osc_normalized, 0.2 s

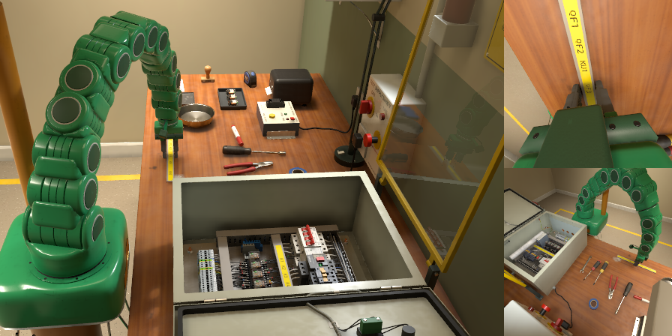R 280 603 14, 0 0 -100, 100 1 0, 29. Camera 322 -928 1007, 13 81 -57, 99 -13 5

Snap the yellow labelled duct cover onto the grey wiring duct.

[0.001, 0.001, -0.002, 0.000, 0.000, 0.000, 0.99]
